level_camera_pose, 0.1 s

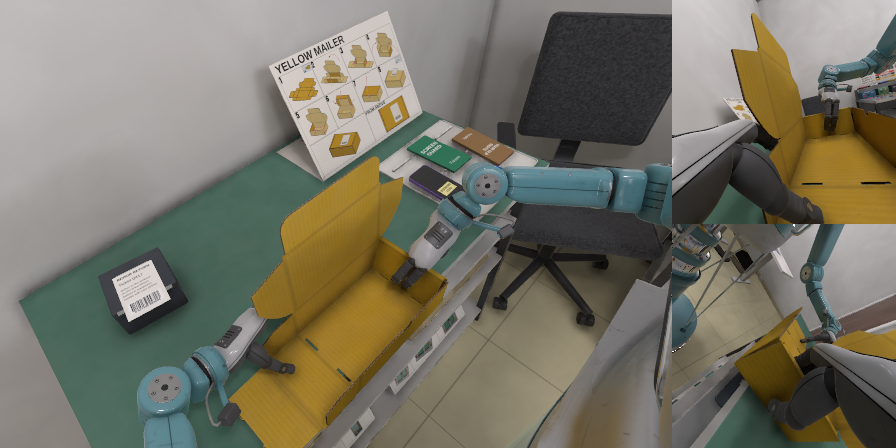R 107 641 458, -30 95 14, -68 -11 -73, 22, tips 16 33 122, 22 70 125, 4 69 125. L -117 634 332, 62 74 26, -18 46 -87, 92, tips 22 6 124, 21 -98 126, 4 -104 126. Base. Camera 1471, -4 73 68, 100 6 0
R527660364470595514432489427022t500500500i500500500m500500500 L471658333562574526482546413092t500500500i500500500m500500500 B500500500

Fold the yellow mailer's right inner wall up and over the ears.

R527660365464593508433480429005t500506499i499489498m500495499 L471661333562573528480549415077t475497498i503510502
